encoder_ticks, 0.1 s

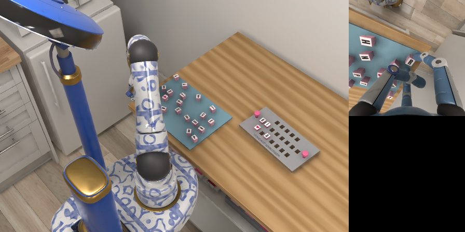R joints -52 42 7 95 -8 43 -20, 329 418 45, 0 -1 -100, 11 99 -1, 36, tips 0 29 102, 22 12 147, -21 12 147. Torso joints 582. Base. Camera -415 -717 1513, 40 50 -76, 75 -66 -5
1454,2525,2130,3133,1962,2541,1816,36,0,29,102,22,12,147,-21,12,147,582,0,0,2048

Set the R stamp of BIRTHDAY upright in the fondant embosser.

1453,2532,2129,3133,1961,2534,1817,36,0,28,102,22,12,147,-21,12,147,582,0,0,2048
